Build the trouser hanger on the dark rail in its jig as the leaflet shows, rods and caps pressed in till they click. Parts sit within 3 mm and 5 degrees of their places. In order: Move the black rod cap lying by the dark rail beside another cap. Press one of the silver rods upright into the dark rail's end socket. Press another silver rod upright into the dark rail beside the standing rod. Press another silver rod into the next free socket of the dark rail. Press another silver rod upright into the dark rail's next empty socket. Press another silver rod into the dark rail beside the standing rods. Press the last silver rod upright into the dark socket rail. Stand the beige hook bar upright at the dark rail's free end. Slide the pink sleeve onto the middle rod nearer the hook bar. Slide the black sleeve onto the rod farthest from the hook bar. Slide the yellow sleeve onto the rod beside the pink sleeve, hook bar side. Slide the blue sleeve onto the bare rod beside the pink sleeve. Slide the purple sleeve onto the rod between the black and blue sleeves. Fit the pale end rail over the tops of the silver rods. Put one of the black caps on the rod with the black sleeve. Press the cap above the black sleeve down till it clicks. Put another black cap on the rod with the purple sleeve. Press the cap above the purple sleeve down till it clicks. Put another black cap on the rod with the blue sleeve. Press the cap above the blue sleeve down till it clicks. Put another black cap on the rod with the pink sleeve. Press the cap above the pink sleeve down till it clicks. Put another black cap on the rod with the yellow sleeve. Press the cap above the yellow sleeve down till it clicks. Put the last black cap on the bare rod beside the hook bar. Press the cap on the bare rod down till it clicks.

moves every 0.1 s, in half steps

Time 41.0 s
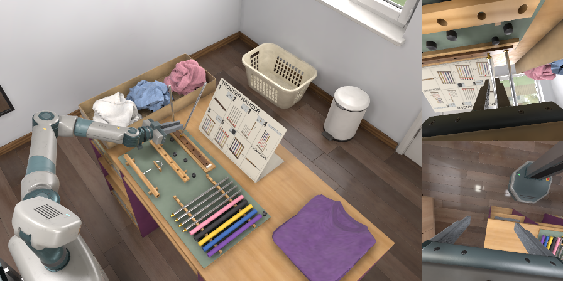C551 R531784286500600500438500578128e494733211 L463830538573535558437500578016e332781492

hold
hold
L499510498498500504500
L499524498493500508500
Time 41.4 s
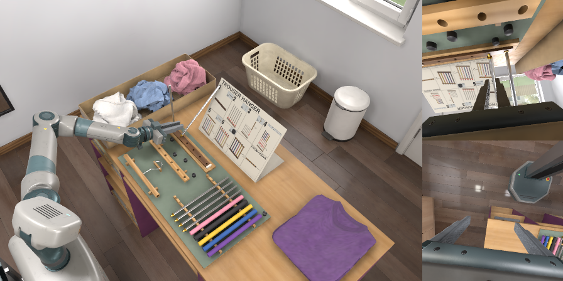C551 R531784286500600500438500578128e494733211 L463831538573536558437500578016e333781492

L499544498489500513500
L499556498485500518500
L499564498482500522500e531486510
L497564499483500523500
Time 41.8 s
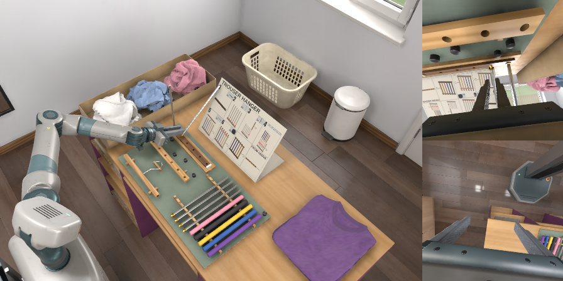C551 R531784286500600500438500578128e494733211 L463841538569548555437501578016e336781493

L497554499486500520500
L496542498488500516500
hold
hold
